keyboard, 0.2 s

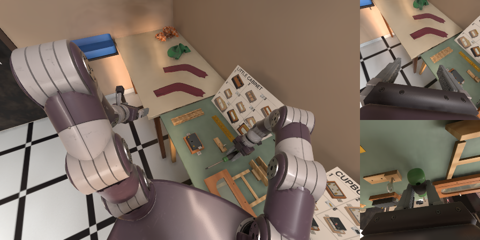R 280 809 349, -43 87 -22, 42 -2 -91, 32. L -202 556 473, 17 66 73, 96 5 -27, 94. Base. Camera 867, 0 81 59, 100 0 0

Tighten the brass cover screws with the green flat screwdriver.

R> f15 w1 x31
